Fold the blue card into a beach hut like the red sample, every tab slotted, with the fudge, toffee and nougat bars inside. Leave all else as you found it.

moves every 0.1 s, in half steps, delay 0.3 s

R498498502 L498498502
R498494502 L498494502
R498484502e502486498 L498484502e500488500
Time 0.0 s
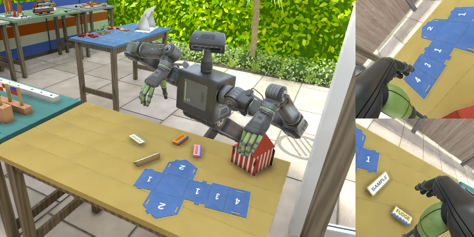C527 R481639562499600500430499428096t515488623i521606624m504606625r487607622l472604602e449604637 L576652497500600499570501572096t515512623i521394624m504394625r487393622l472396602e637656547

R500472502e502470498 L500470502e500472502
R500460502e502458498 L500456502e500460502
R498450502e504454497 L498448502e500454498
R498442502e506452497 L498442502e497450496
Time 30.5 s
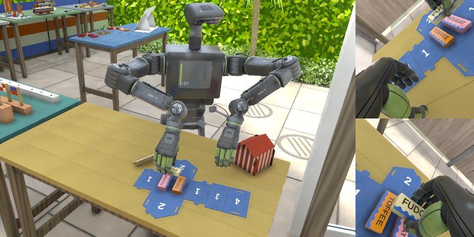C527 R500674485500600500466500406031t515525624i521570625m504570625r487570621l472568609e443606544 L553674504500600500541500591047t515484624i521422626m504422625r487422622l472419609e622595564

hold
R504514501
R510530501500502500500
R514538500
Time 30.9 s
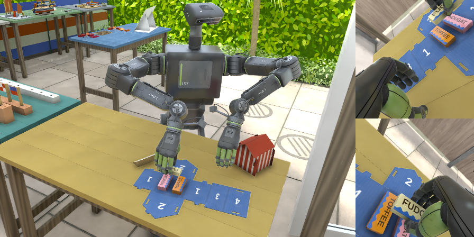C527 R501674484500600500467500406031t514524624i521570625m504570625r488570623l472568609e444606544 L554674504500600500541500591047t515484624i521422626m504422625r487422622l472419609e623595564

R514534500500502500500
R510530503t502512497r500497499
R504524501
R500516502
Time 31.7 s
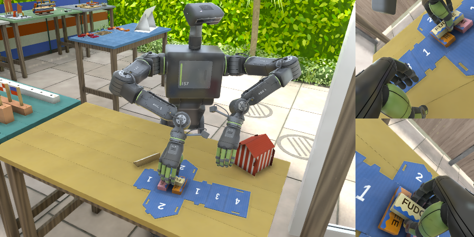C527 R504685484500600500466500406031t515524624i521570625m504570625r488569622l472568609e448613542 L554674504500600500541500591047t515484624i521422626m504422625r487422622l472419609e623595564

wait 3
Rt500506499i500496499m500499500r500499500
Rt499500500i500499500m500499500r500499500
Rt500498500i500502500m500502500r500502500l500502500
Rt500496500i500504500m500504500r500505500l500505500
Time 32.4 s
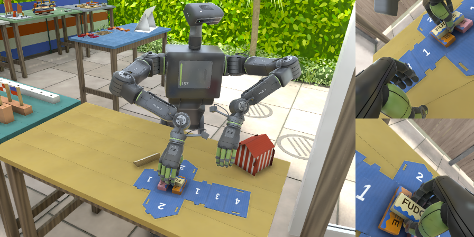C527 R504686484500600500466500406031t515524624i521570625m504570625r488569622l472568609e448613542 L554674504500600500541500591047t515484624i521422626m504422625r487422622l472419609e623595564

Rt500494500i500507500m500507500r500511499l500512500
Rr500508499
hold
hold
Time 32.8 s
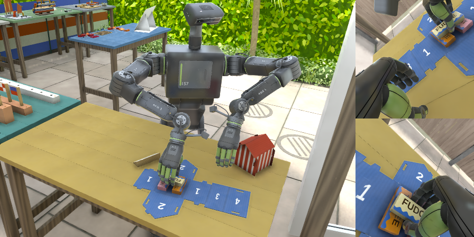C527 R504686484500600500466500406037t515521624i521573625m504573625r488572622l472571609e448613542 L554674504500600500541500591047t515484624i521422626m504422625r487422622l472419609e623595564

R500488502
R500472502r500499500
R498460502e496474503
R498460502
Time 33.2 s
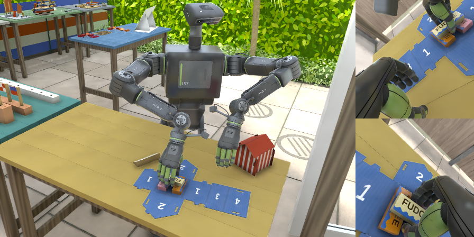C527 R504686484500600500466500406046t515516624i521577625m504577625r488579621l472580609e448613542 L554674504500600500541500591047t515484624i521422626m504422625r487422622l472419609e623595564

R500472502
hold
hold
hold
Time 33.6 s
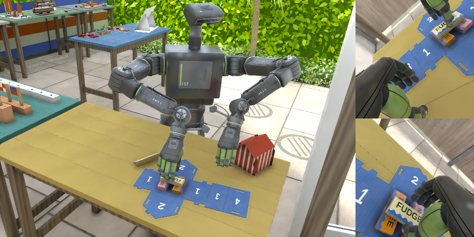C527 R504678484500600500466500406046t515516624i521578625m504577625r488578621l472580609e447609543 L554674504500600500541500591047t515484624i521422626m504422625r487422622l472419609e623595564

R498496502 Lt500501500i500499500m500501500
Lt500507501i499492501m501510497r500506498l500502500
Lt500516501i497482500m501528479r501522488l502516498
R500498502 Lt500523500i495477499m502530463r502534468l506537482
Lt500521498i495481497m502522460r502529454l507539461
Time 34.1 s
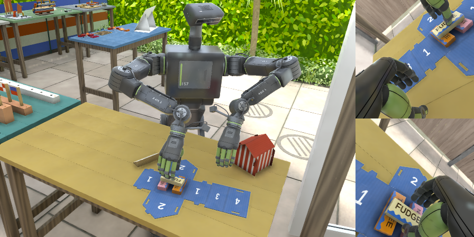C527 R504678484500600500466500406046t515516624i521578625m504577625r488578621l472580609e447608543 L554674504500600500541500591047t515484624i521422626m504422625r487422622l472419609e623595564

Lm502508471r502516462l504523456
Lm500503489r501504480l501506472
Lm500501494l500500490
Lm500500497r500500498l501500498
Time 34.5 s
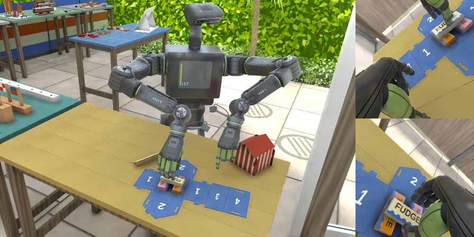C527 R504678484500600500466500406046t515516624i521578625m504577625r488578621l472580609e447608543 L554674504500600500541500591065t515507625i516398625m506454590r489456590l478456591e623595564

Rt500499500i500502500 Lr500500498l501500498
Rt500493501i499509501m500491497r500494498l500499500 Lr500500498
Rt500483501i497518501m501475480r500478488l503484497 Lr500500498l500500498
Rt500476500i495521500m502468461r501466468l506465483 Lr500500498
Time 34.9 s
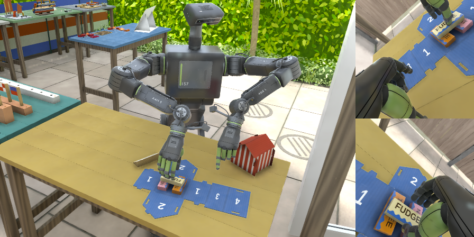C527 R504678484500600500466500406046t515516624i521578625m504577625r488578621l472580609e447608543 L554674504500600500541500591071t515512623i515395624m506457576r490460570l479462563e623595564

Rt500479498i496519497m502478457r502471454l506461462
Rm501491471r502484462l503476458 Ll500499499
Rm501498490r501496480l500493470 Lr500499499
Rm500500496l500501486
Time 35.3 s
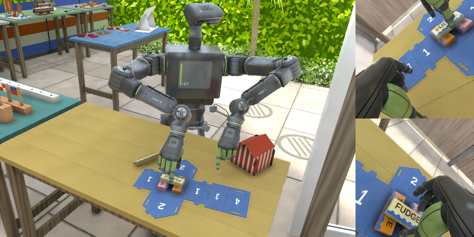C527 R504678484500600500466500406058t515500625i518595626m505552605r488555608l476562605e447608543 L554674504500600500541500591071t515512623i515395624m506457575r490460568l479462561e623595564

Rr500500495l501501494
hold
Rm500500499r500500498
Rr500501499
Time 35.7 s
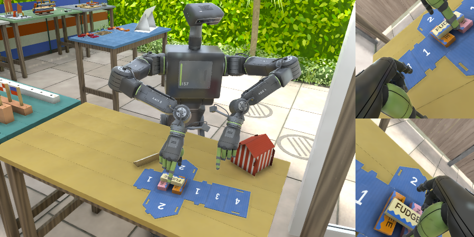C527 R504678484500600500466500406071t515488623i516606624m506543577r490540570l478538562e447608543 L554674504500600500541500591071t515512623i515395624m506457575r490460566l479461560e623595564

hold
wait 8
R487484480502498500500t500510501i499484501 L481504511498498500500t500490501i500515501
R474472457502496500500t500511501i499482498 L462512518498496500500t500489501i500517499
R461470437504492497500t500513501i500485496 L445518524496496501500t500487501i500515496
